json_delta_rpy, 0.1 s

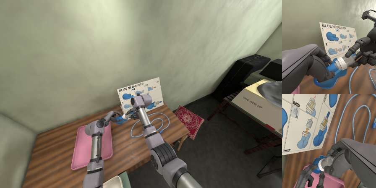R 672 -14 146, 10 87 -47, 2 -48 -88, 27, tips 11 26 124, 22 66 125, 5 69 125, -12 43 56, -28 40 51. L 678 57 120, 6 -71 -71, -97 11 -20, 21, tips 15 -28 124, 22 -64 126, 5 -64 125, -11 -40 64, -27 -38 58. Base. Head -13 44. Camera 240 -18 787, 70 -16 -70, -22 -98 0

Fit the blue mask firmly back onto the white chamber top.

{"right": {"grip": 0.12}, "left": {"grip": 0.05, "index": {"index_x": 0.0, "index_y": 1.2, "index_z": -0.1}, "ring": {"ring_x": 0.0, "ring_y": 0.0, "ring_z": -1.8}}}
